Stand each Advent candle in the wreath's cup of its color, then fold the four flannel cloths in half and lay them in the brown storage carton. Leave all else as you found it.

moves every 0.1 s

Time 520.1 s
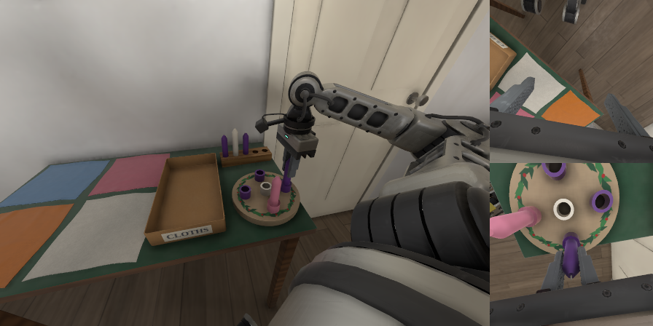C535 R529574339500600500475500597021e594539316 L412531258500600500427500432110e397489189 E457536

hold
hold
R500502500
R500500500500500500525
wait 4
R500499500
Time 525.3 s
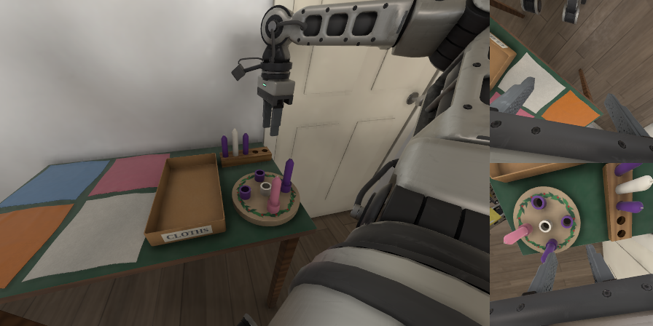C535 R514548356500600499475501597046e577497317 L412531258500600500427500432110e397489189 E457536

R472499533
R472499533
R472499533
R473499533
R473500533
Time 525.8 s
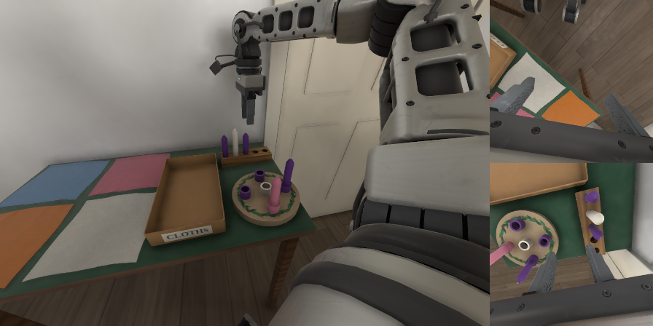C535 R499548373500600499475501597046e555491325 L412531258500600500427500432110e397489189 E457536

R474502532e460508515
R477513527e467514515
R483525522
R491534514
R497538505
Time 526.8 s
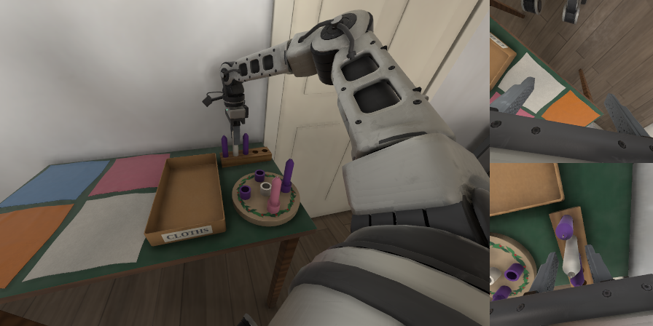C535 R489572384500600500475500597043e539502334 L412531258500600500427500432110e397489189 E457536

hold
R500500500
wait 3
R500500500500500500494
hold
R500500500500500500494
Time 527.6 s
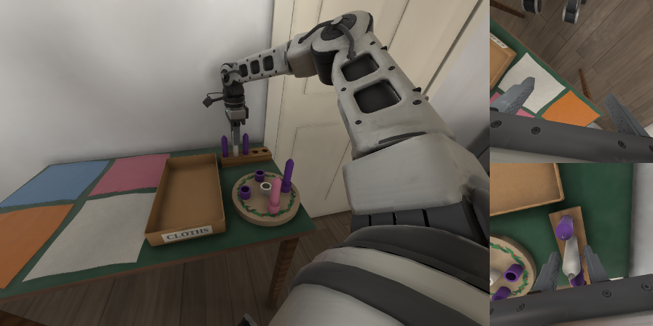C535 R489573384500600500475500597037e539503335 L412531258500600500427500432110e397489189 E457536

hold
R500500500500500500494
hold
R500500500500500500494
hold
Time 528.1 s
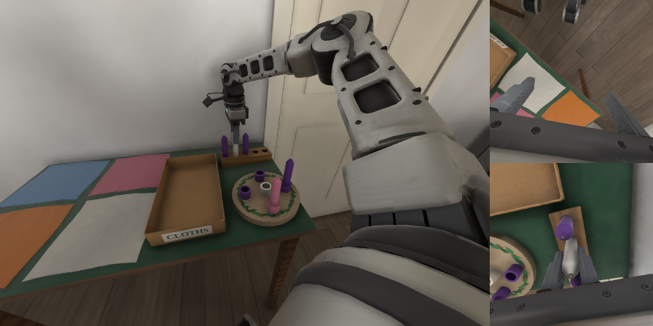C535 R489573384500600500475500597021e539503335 L412531258500600500427500432110e397489189 E457536

R500500500500500500494
hold
hold
hold
R500492500
R500484500
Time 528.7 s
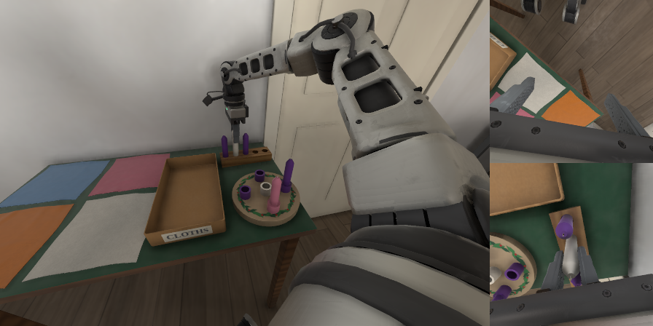C535 R489570384500600500475500597021e539502334 L412531258500600500427500432110e397489189 E457536

R500474500
R501467499
R502462495
R505463488
R512475477
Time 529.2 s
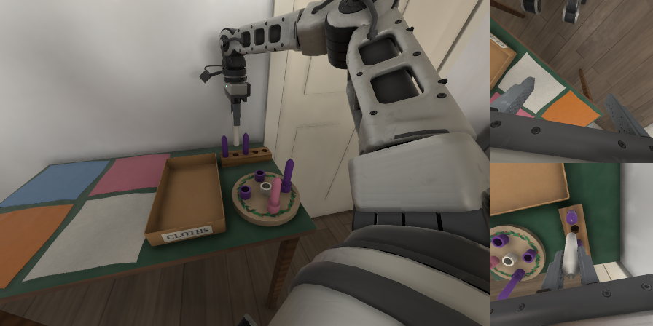C535 R491553381500600500475500597021e541496331 L412532258500600500427500432110e397489189 E457536

R518488466
R520497461e541494487
R520499460e540499488
R520500460
R520500459
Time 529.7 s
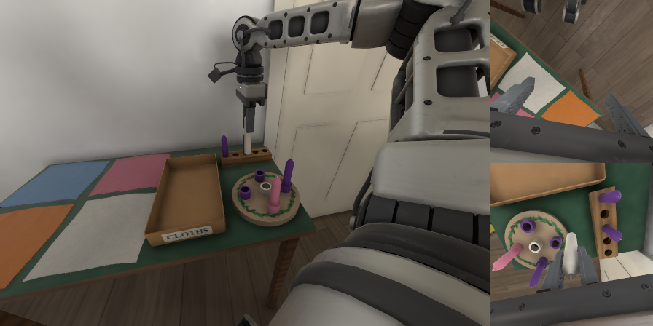C535 R502551360500600500475499597021e562492323 L412532258500600500427500432110e397489189 E457536

R520501459
R520501460
R521502460
R520505462
R514514471
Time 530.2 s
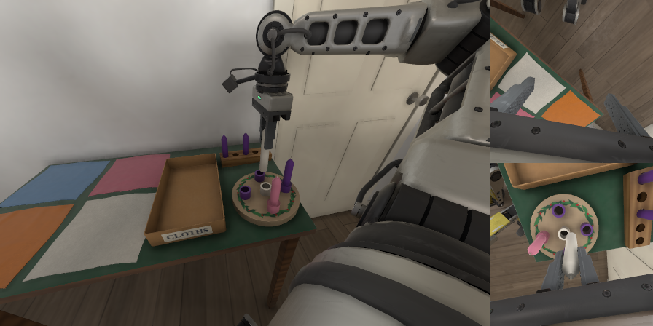C535 R512553339499600501475499597021e580498317 L412532258500600500427500432110e397489189 E457536

R508522482
R504521492
R502515498
R500508500
hold
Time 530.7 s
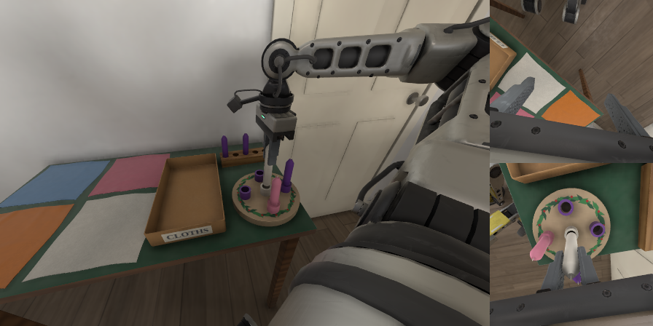C535 R514561336500600500475500597021e583504317 L412532258500600500427500432110e397489189 E457536

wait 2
R500501500
R500503500501500500500
R500506499
R500508499
R500509500
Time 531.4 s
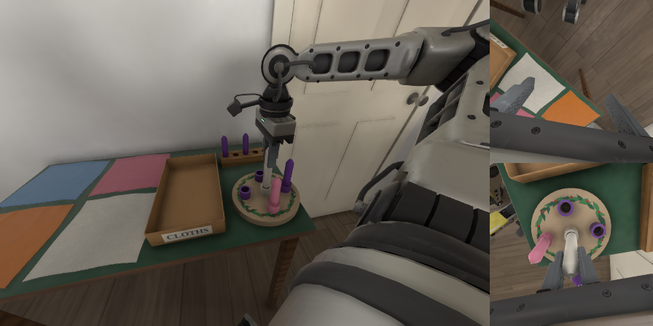C535 R514563336500600501475499597021e583505317 L412532258500600500427500432110e397489189 E457536

R500510500
R500510500
R500510500
R500509500
R500507500
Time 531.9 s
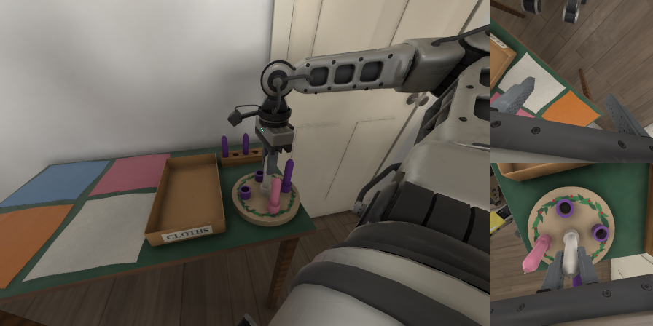C535 R514568336500600501475499597021e583507319 L412532258500600500427500432110e397489189 E457536

R500505500
R500503500
R500503500
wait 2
R500501500
R500500500500500500519
hold
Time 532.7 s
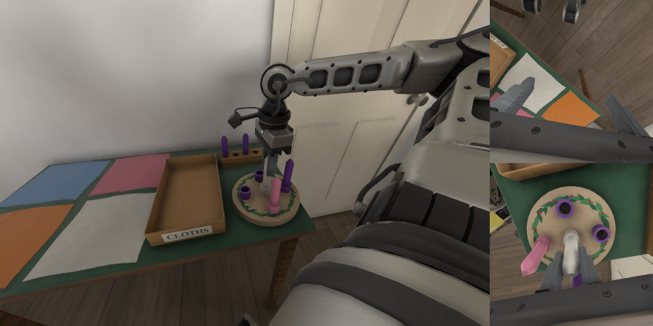C535 R514569336500600501475499597038e583507319 L412532258500600500427500432110e397489189 E457536

hold
hold
hold
R500499500
R500498500
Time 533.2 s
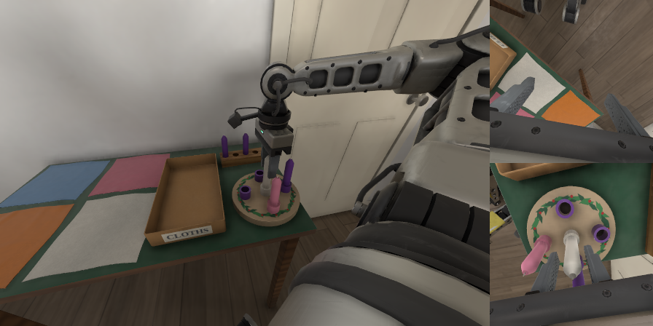C535 R514569336500600501475499597040e583507319 L412532258500600500427500432110e397489189 E457536

hold
hold
hold
R500493500
R500485500
R500476500
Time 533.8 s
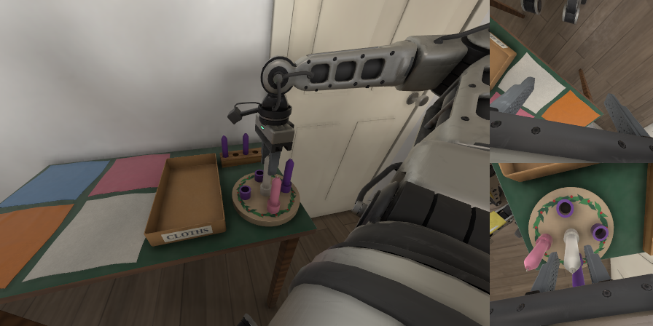C535 R514566336500600501475499597040e583506318 L412532258500600500427500432110e397489189 E457536

R500469501499500500500
R498464504
R497464509
R494475521
R491489533500500499503
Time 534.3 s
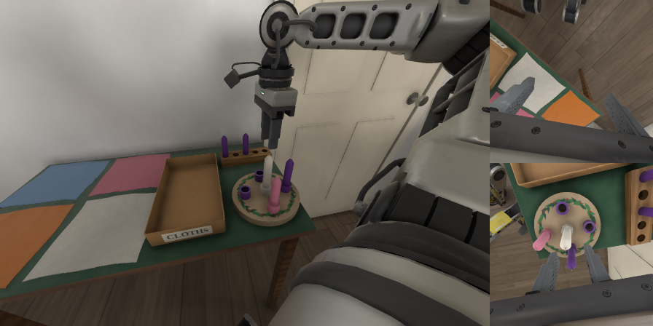C535 R513550339500600500475500597040e580498316 L412532258500600500427500432110e397489189 E457536

R489499539
R489504540500500500500
R489506540
R489506541
R488505541
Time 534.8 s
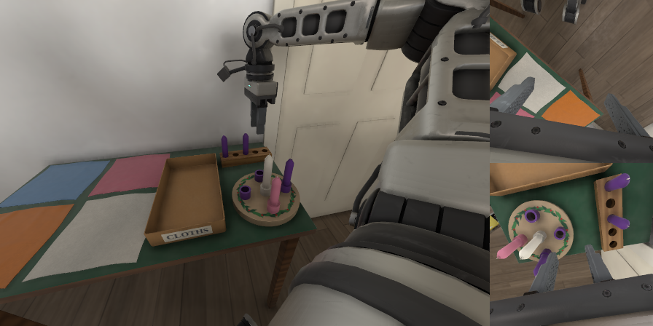C535 R506550362501600499475501597043e566493322 L412532258500600500427500432110e397489189 E457536

R488506540501500500503
R489506540
R490508540
R491516535
R492526528
